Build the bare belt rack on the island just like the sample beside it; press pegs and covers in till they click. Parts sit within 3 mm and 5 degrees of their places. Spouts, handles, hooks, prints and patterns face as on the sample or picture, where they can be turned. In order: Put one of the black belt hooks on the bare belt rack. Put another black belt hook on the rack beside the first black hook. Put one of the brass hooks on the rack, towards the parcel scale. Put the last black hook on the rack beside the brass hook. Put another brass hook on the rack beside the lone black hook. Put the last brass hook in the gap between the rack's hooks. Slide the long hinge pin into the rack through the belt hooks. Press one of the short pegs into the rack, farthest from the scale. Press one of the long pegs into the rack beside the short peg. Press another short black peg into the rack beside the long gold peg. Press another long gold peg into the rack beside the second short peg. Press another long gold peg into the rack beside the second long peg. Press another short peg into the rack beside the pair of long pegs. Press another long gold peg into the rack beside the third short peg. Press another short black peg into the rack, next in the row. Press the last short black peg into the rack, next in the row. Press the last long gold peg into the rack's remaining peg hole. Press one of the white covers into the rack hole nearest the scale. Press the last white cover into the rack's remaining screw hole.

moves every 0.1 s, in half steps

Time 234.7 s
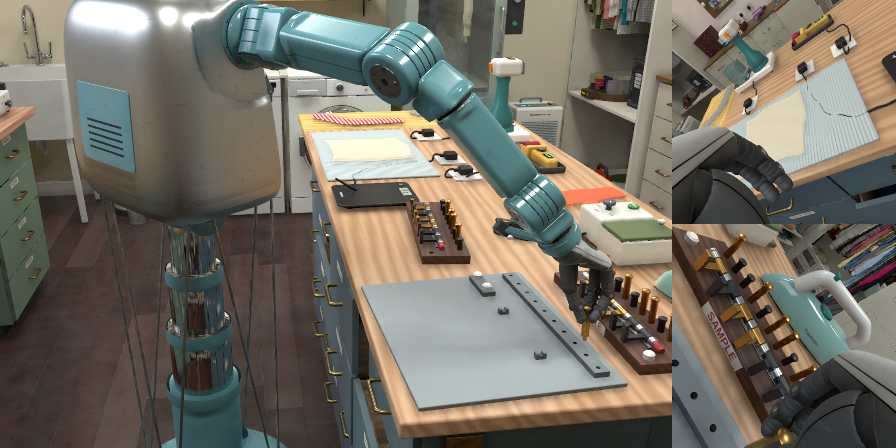C521 R601634492507598481593500536002t515538624i524557626m506552625e525536502 L444600734500600500416500446060t515491625i521416626m504415625e354536707

R488458580501500498500t501508497
R488466597t502509497i499493497
R485476604t502510497i499492497
R481484607500502500500t502511497m500497499
R480490608i498492497e513478519
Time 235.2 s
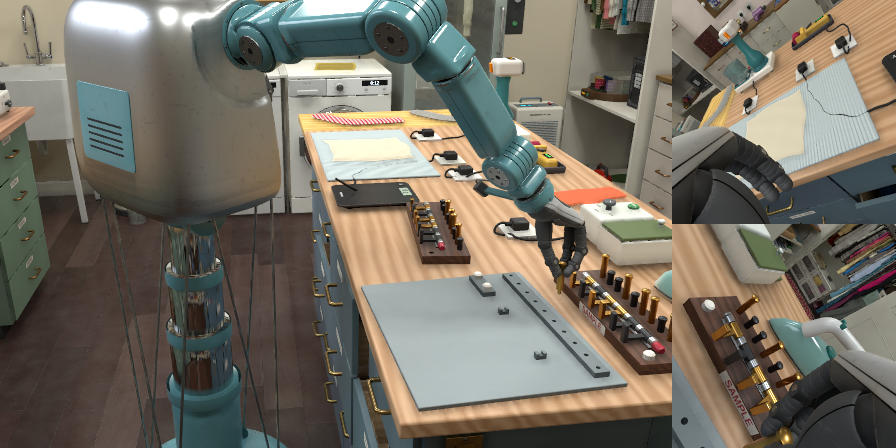C521 R596624518508598480594499535001t515538624i525557625m506552625e527521506 L444600734500600500416500446060t515491625i521416626m504415625e354536707

R479494610
R480496608503502500500
R477498609
R479500610
R479500610500502500500
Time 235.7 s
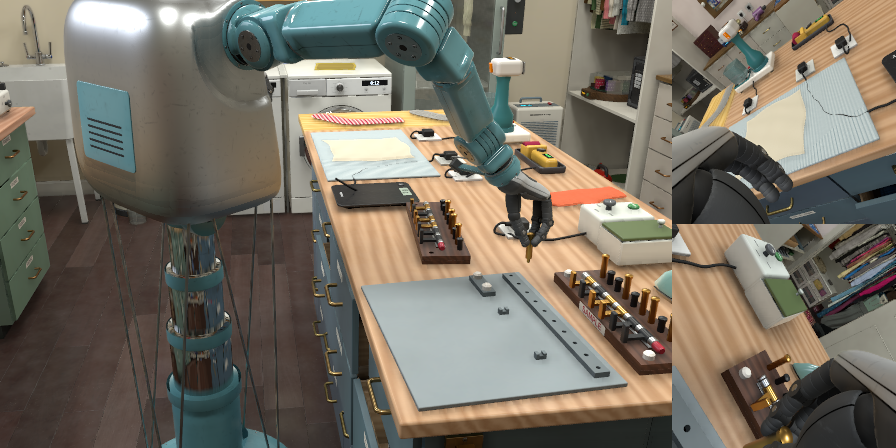C521 R590624547508598481594499534001t515539624i524557625m506552625e530525509 L444600734500600500416500446060t515491625i521416626m504415625e354536707

R479500610
R479500610501502498500t502509497m500498499
R480500608t502510497i497491497
R480500608501502498500
R480500608t502509497i498491497
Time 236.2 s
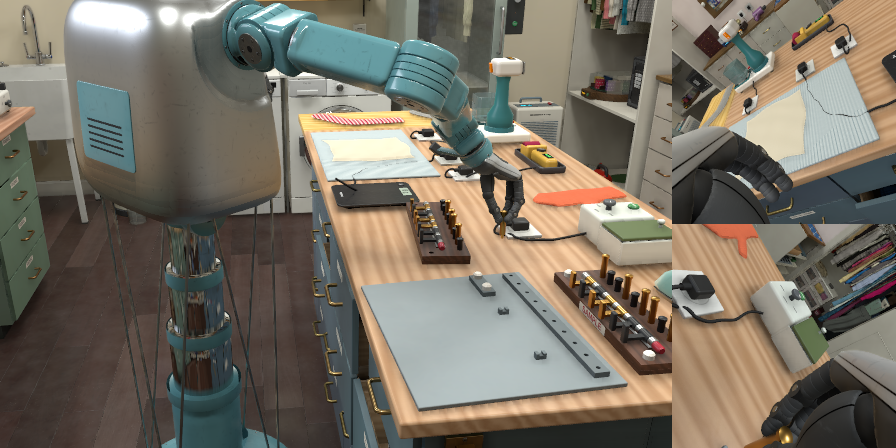C521 R584624576508598481595498532001t515539624i524557626m506552625e534546515 L444600734500600500416500446060t515491625i521416626m504415625e354536707

R479500610t502507498i499492497m500499500
R479500610501502498500
R479500610
R479500610500502500500e508562596
R477500609498502499500e506550602
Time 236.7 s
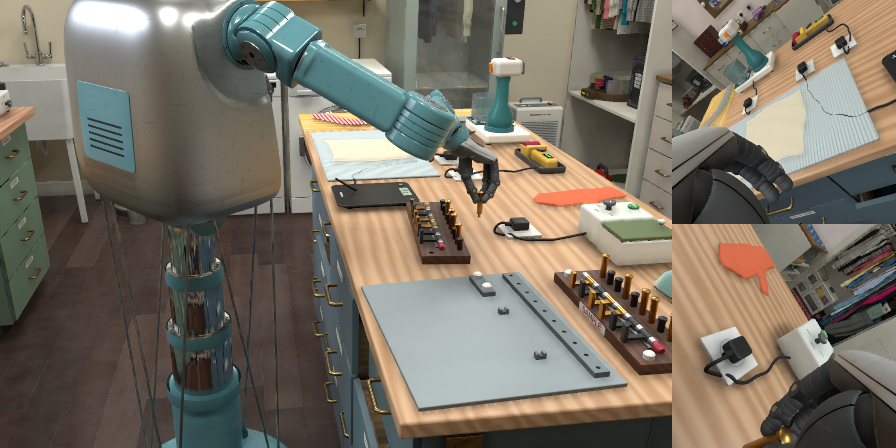C521 R579624606508598481595498530001t515538624i525557626m506552626e537568536 L444600734500600500416500446060t515491625i521416626m504415625e354536707

R477500609500502497500
R477502609501502498500
R478504607
R479506605501502498500
R479510605
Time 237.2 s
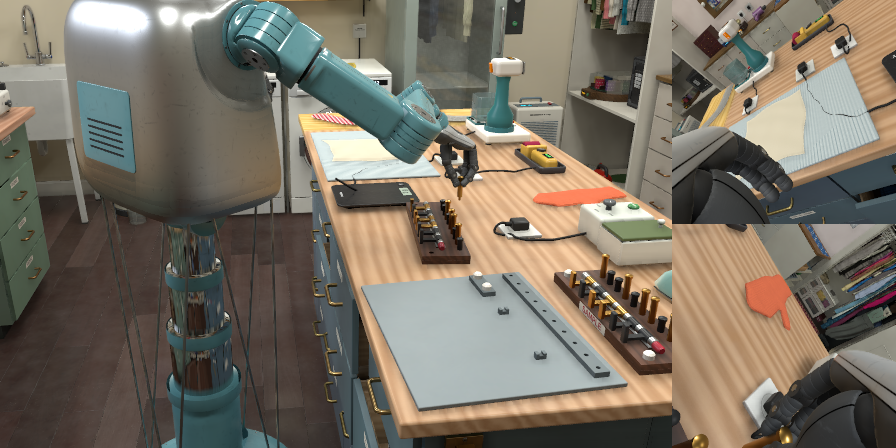C521 R573624635509598481596497528001t515538624i525557626m506552626e534577564 L444600734500600500416500446060t515491625i521416626m504415625e354536707

R479514603501502498500t502509497i497492497m500498499
R481522597t502510497i497491497
R483530591501502498500
R487538567
R492542539
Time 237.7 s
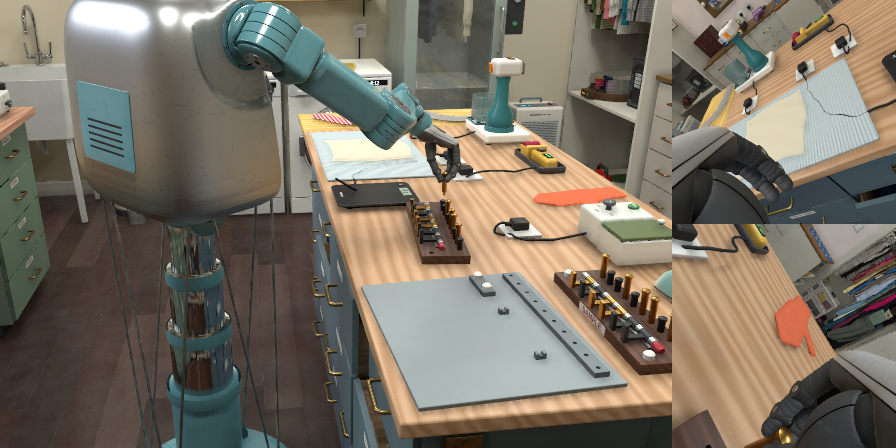C521 R568631659509598481596496526001t515539624i524557626m506552625e525578590 L444600735500600500416500446060t515491625i521416626m504415625e354536707

R497532515
hold
Rt502508498i498492497
Rt502507498i499492497m500499499
hold
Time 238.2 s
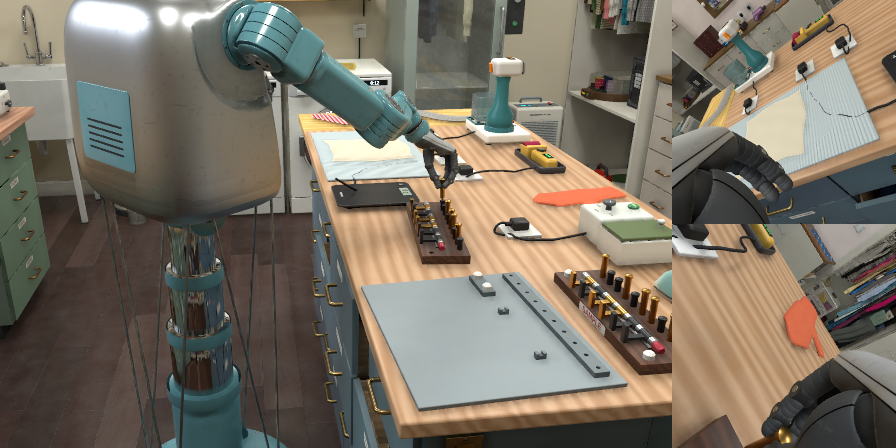C521 R568635661509598481596496526001t515538624i524557626m506552625e523578593 L444600734500600500416500446060t515491625i521416626m504415625e354536707

R499508502
R498516503e497496508
R498518503
R500514503
R499514502
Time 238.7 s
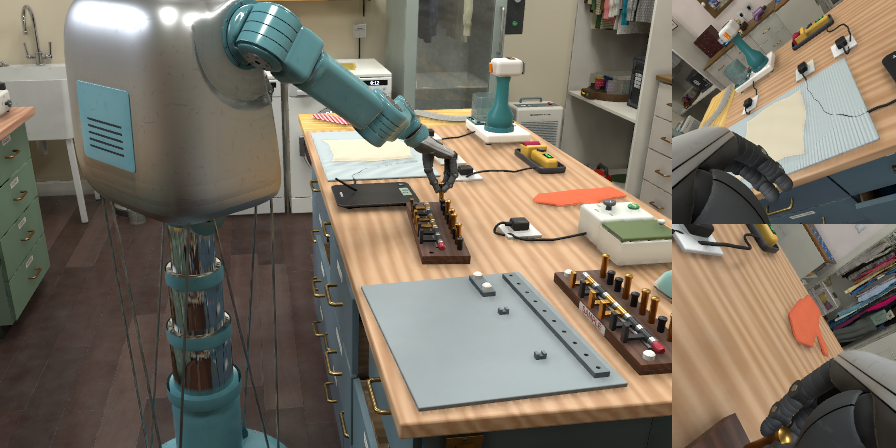C521 R567639662509598481596496526001t515538624i525557626m506552625e522578594 L444600735500600500416500446060t515491625i521416626m504415625e354536707

R498512499
R500508497
hold
Rt503509497
Rt503510497i497492497
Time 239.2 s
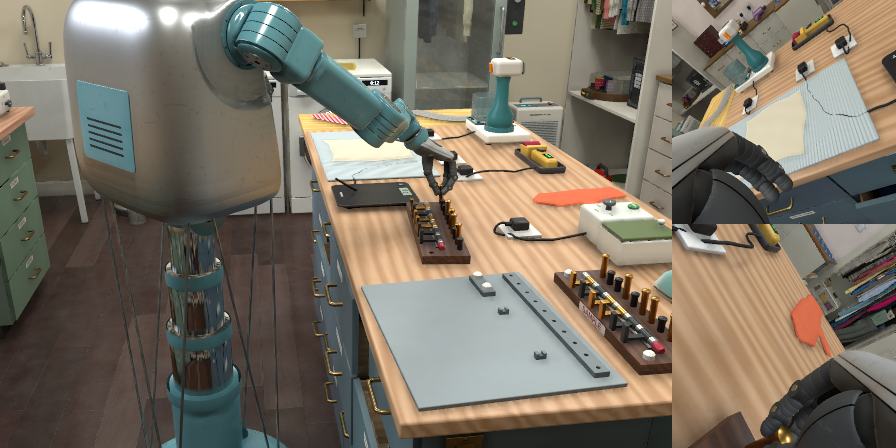C521 R567640662509598482596496527001t515538624i525556626m506552625e522578594 L444600734500600500416500446060t515491625i521416626m504415625e354536707

Rt503511496i497491496m500498499
R502508494t503515494i497488495m500496498
R503510490
R501516488
R500520490
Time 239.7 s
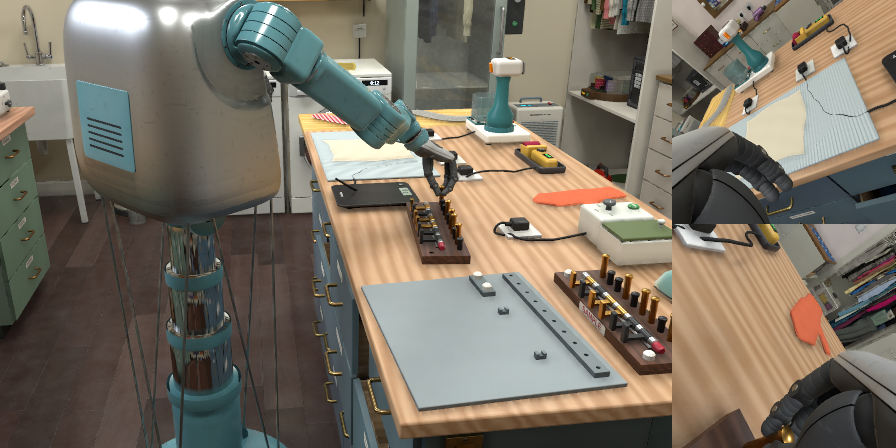C521 R568640661510598482596496527000t515539624i524557625m506552625e522579593 L444600734500600500416500446060t515491625i521416626m504415625e354536707

R500526493
R500530493
R499526494
Rt503515494i498491497m500494497
hold
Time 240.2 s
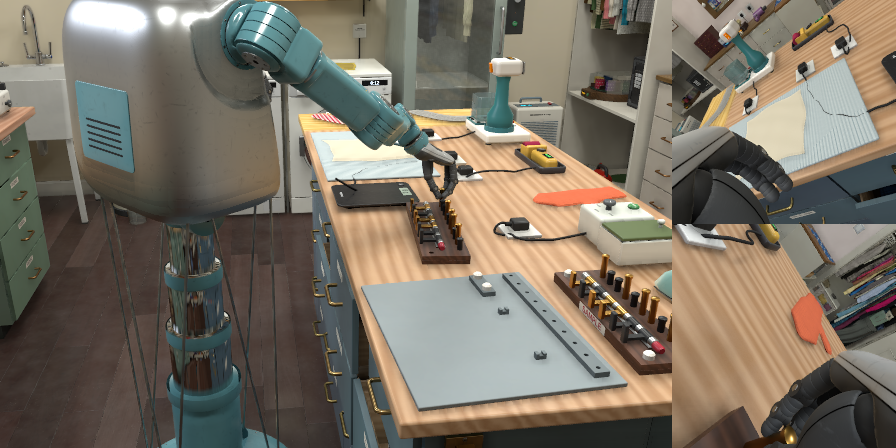C521 R568642661510598482596495527000t514539624i524556625m506551624e521579594 L444600734500600500416500446060t515491625i521416626m504415625e354536707

hold
R500510497t503514496i498492498m499495498
R500498500t501506498i499496499m500498499
R502496501t500499500i500500499m500500499
R500496500t500499500i500501500m500501500
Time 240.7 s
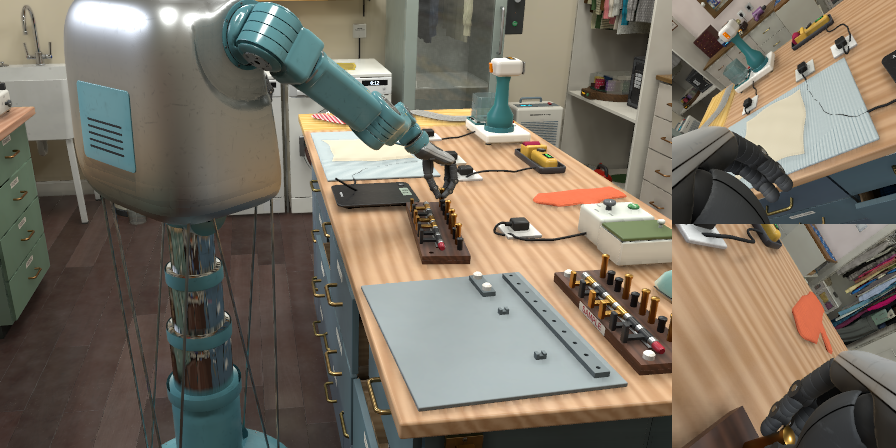C521 R568642661509598481596496526001t514538624i525557626m506551624e521579593 L444600735500600500416500446060t515491625i521416626m504415625e354536707

R500494500t500499500i500502500m500502500
R500488500t500498500i499502500m500502500
R502476501t500496499i499503499m500504499
R500464500t500498500i499501499m500506500
R500446500t501493500i500506499m501512500
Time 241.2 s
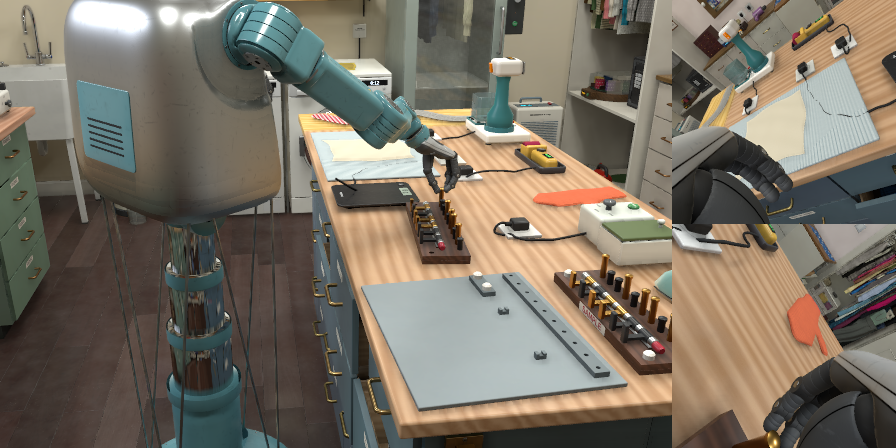C521 R568637661509598481596496527010t514534623i524561625m506557624e523578592 L444600734500600500416500446060t515491625i521416626m504415625e354536707

R500434500t501487501i500511500m500516501
R500440500t501483501i500515501m500517501
R500456500t501481501i500517501m500516501
R501476498t500482500i500517500m500516500
R500494500t500487500i500512500m500513500
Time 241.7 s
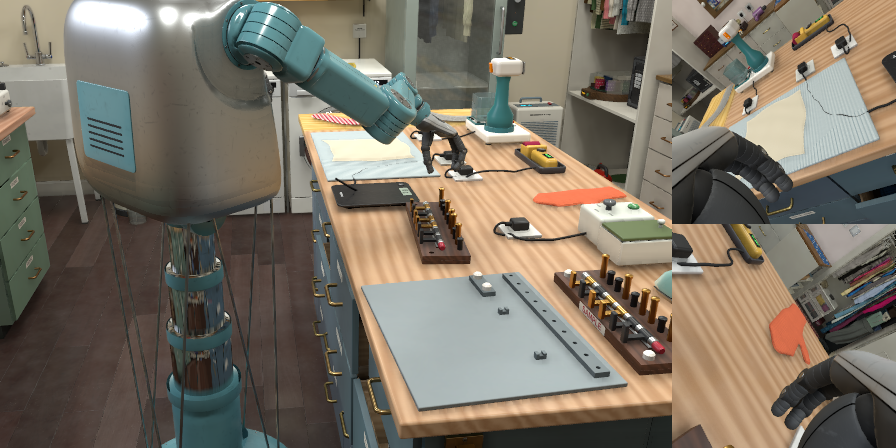C521 R568624661509598482596496526055t515512625i524582626m506582625e527575590 L444600734500600500416500446060t515491625i521416626m504415625e354536707

hold
hold
hold
Rt500498500i498503500m500495499
Rt500493500i496509500m499475490
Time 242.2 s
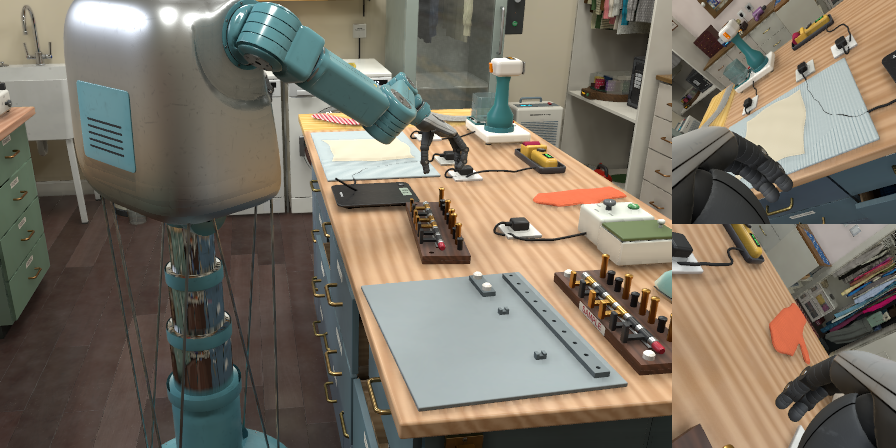C521 R568624661509598481596496526070t515503625i523591626m506586624e526575591 L444600734500600500416500446060t515491625i521416626m504415625e354536707

Rt500488499i493513499m499461472
Rt500487499i493513498m500464458
Rt500490498m502480466
hold
Rm500498493
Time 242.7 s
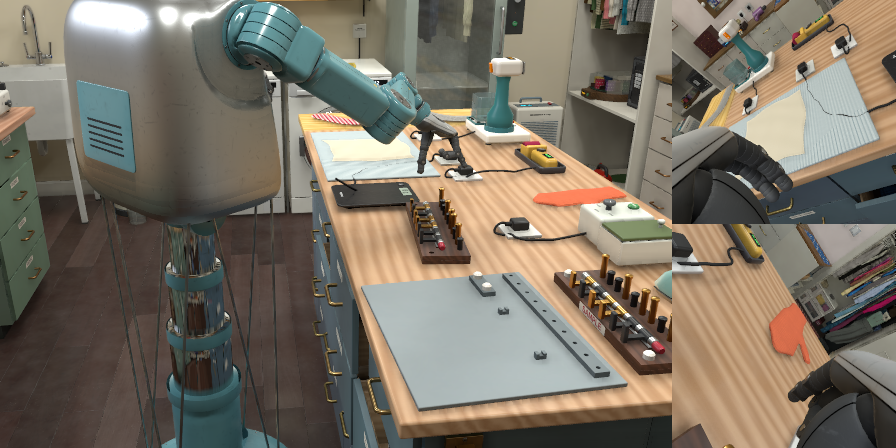C521 R568624661509598481596496526071t515488623i515606624m506543580e526575591 L444600734500600500416500446060t515491625i521416626m504415625e354536707

Rm500500494
hold
hold
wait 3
R501500496t500502501
R501500478t500512502i500494502e513500478
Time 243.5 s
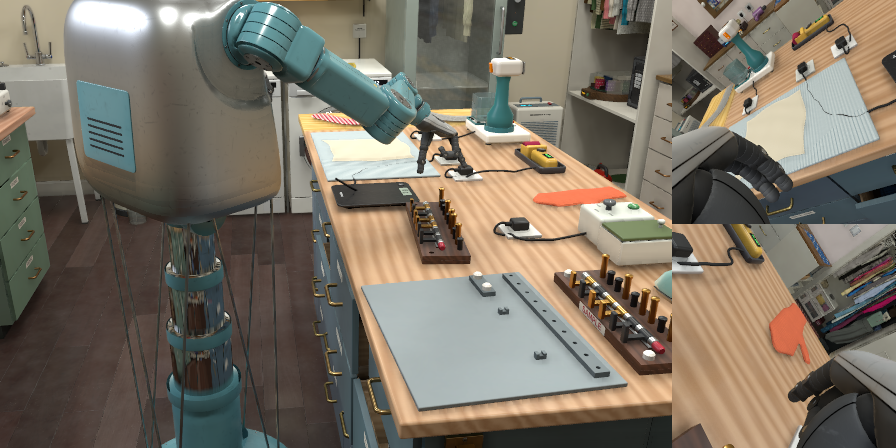C521 R568624661509598481596496526072t515488623i515606624m506544574e527575590 L444600734500600500416500446060t515491625i521416626m504415625e354536707

R501500457t501517502i500489502
R506502426499498502500i500488501
R506504401499496502500t500510500i500489500
R507504390t500510499i500490499
R506504387500498503500t500512500i500489500
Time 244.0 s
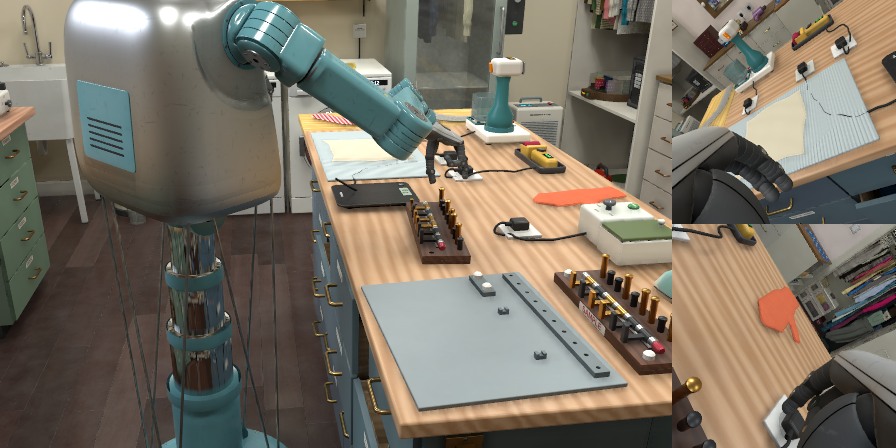C521 R569625640509598481596496528043t515508625i515588625m506544574e533578569 L444600734500600500416500446060t515491625i521416626m504415625e354536707

R506504387499498502500t500512500i500488500
R505504389499496502500t500510500i500488500e514476387
R505504389499496502500t499500500i500496500
R506504387499498502500t500503499i500496499m500500499
R506504387499498502500t500499500i500498500m501500500
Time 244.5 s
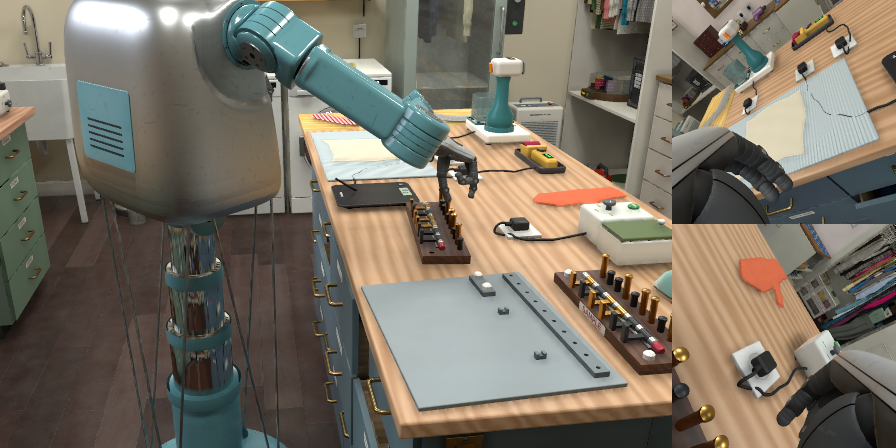C521 R570626610509598481595497531026t515519624i515575625m506544574e535572538 L444600734500600500416500446060t515491625i521416626m504415625e354536707

R505504389499496502500t500504500i499496500m500500501
R505506389t500501500i500499500m500500501
R505508389499498502500t501507499i501494499m500500499
R507510390498498503500t500502500i500498500m500500499
R506512391499498502500t500504500i500497500
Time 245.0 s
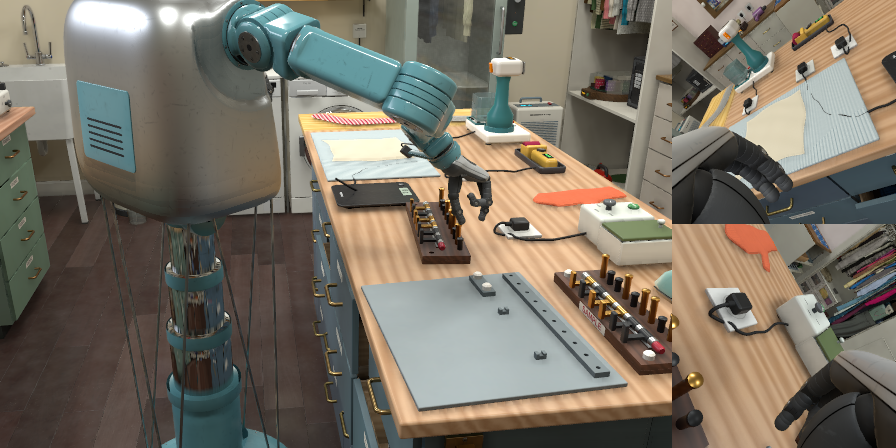C521 R572628580508598481594499534017t516524624i516570625m506543574e533549514 L444600734500600500416500446060t515491625i521416626m504415625e354536707

R506516394499496502500t500509498i500491498m500500497
R506522399t500502500i500498500m500500501
R506534404499498502500t500496501i500503501
R504542415
R502546442
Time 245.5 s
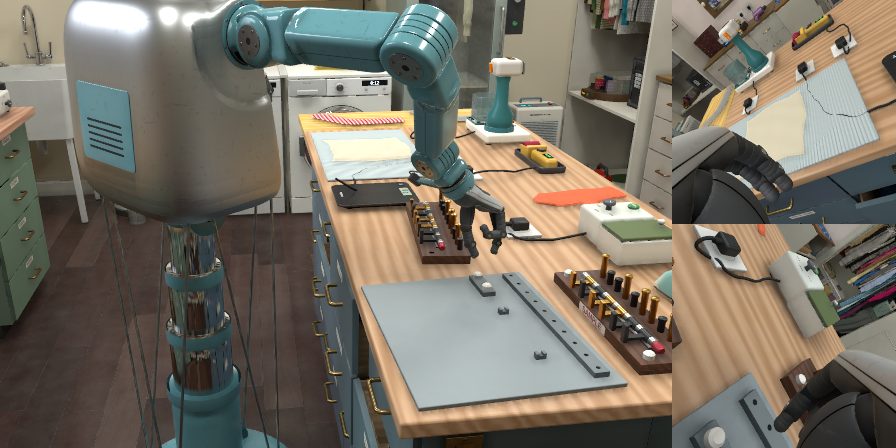C521 R573635553508598481593500536017t515524625i516569625m506543574e532531510 L444600734500600500416500446060t515491625i521416626m504415625e354536707

R502544470500498500500t500499500
R501528488
hold
hold
hold
hold
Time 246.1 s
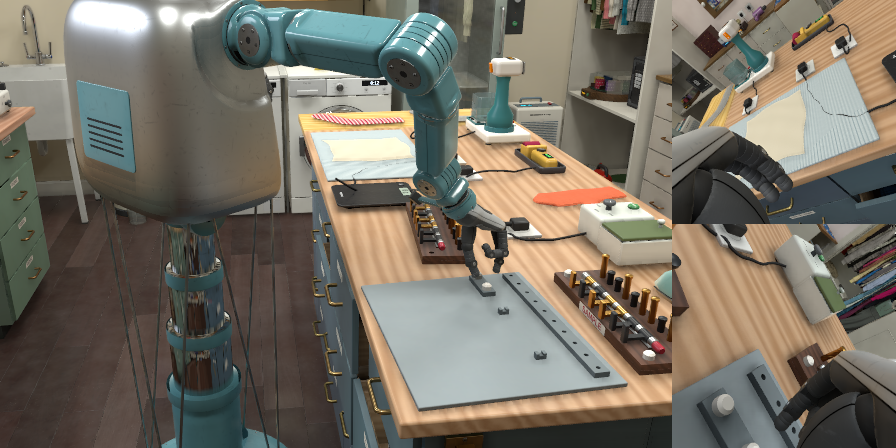C521 R573641549508598481593500537018t515523625i516570626m506543574e532534510 L444600734500600500416500446060t515491625i521416626m504415625e354536707

R501514498
R502530497
R502536494
R502532494
R501520496
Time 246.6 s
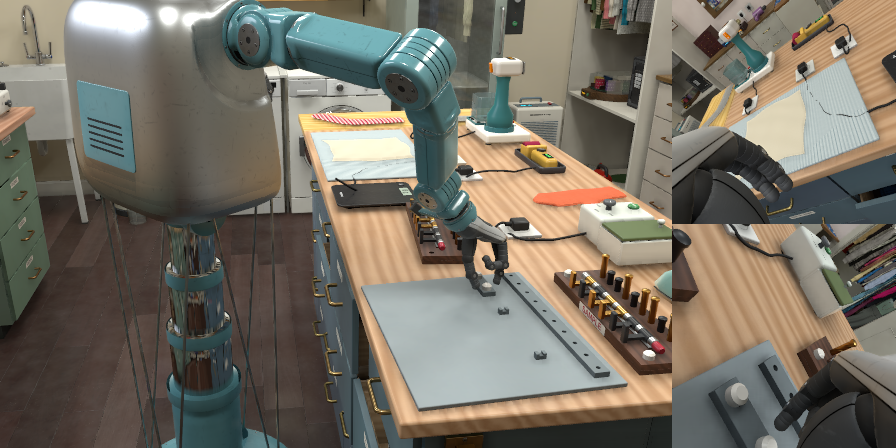C521 R573647548508598481593500537018t515523625i516570626m506543574e531541510 L444600734500600500416500446060t515491625i521416626m504415625e354536707

hold
hold
Rt500504500i500497500
Rt500506500i500495500
Ri500495500
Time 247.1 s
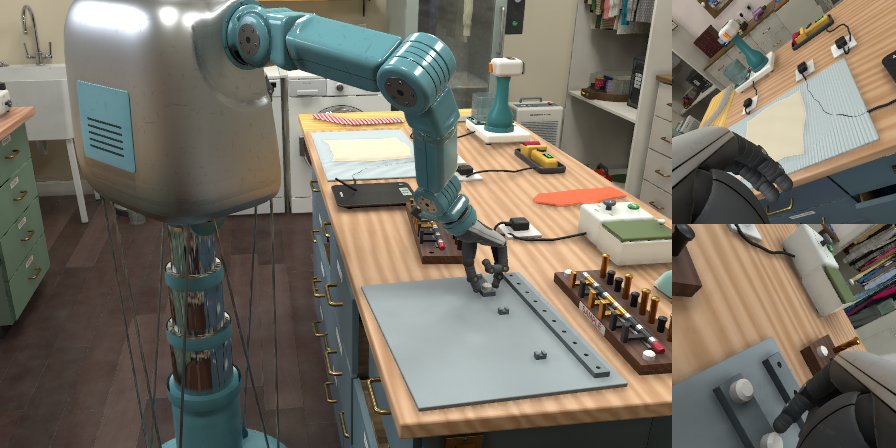C521 R573648548508598481593500537013t515528625i516567626m506543574e531541510 L444600734500600500416500446060t515491625i521416626m504415625e354536707

Rt500505500i500495500
Rt500504500i500494500
Rt500504500i499500500
Rt500505500
Rt500505500
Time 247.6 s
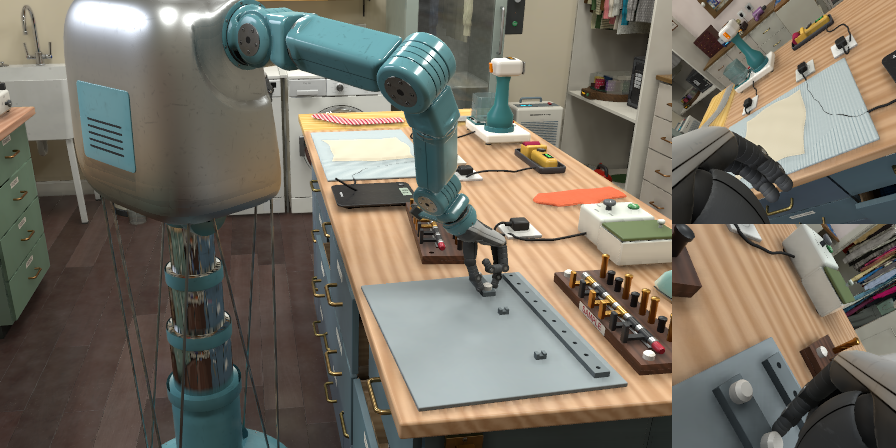C521 R574648548508598481593500537006t515533625i515565626m506543575e531541510 L444600734500600500416500446060t515491625i521416626m504415625e354536707

Rt500505500
Rt500506500
Rt500504499i501494499m500500499
R503502500t501508497i502490498m500500497
Rt501511495i502487496
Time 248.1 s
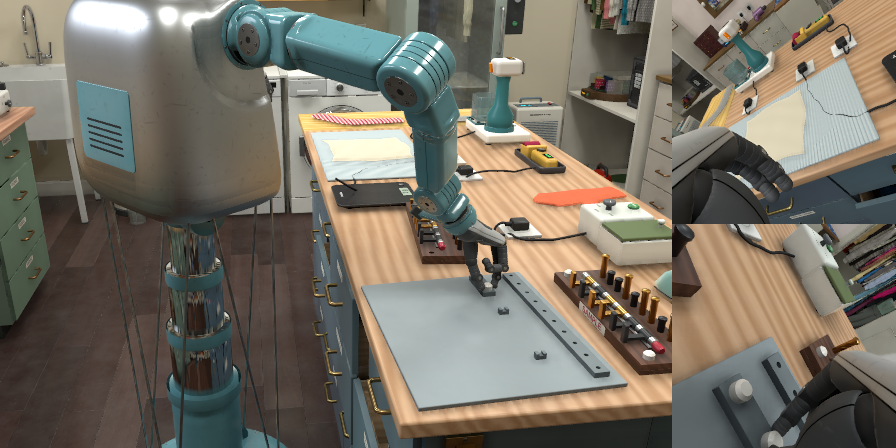C521 R574648548508598481593500537003t515535625i516563626m506544573e531541510 L444600734500600500416500446060t515491625i521416626m504415625e354536707

Ri501489497m500500497
Rt501512496i501489497m500500497
Rm500500497
Rm500500497
R500500500
R498496499t502512497m500500497
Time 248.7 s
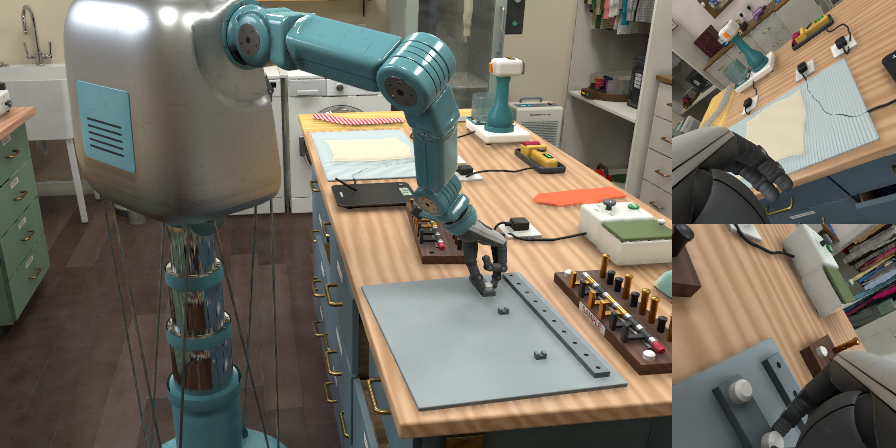C521 R574648548508598481593500537003t515535624i515563626m507544568e531541510 L444600734500600500416500446060t515491625i521416626m504415625e354536707

R497492498
R497486500t502510497i502491497m500500497
R499480502t501507498i501494498m500500497
R500468503t501506499i501495499m500501499
R499456509500502500500m500500501
